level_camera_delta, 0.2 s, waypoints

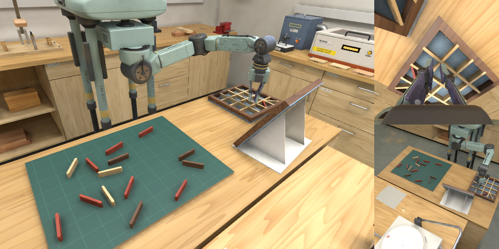R 334 467 964, 1 100 2, -98 1 18, 15. Base. Camera 548, 2 55 84, 100 -4 0

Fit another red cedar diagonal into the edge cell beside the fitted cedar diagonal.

R410500460499511501500 B500500500
